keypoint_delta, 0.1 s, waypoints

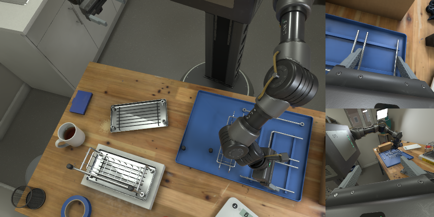R -299 721 752, 84 7 -53, -54 3 -84, 110. L 271 1008 173, 60 77 -22, -34 0 -94, 95. Camera 1028, -13 90 41, 99 15 0

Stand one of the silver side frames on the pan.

R500500499 L496478500504501509499499491
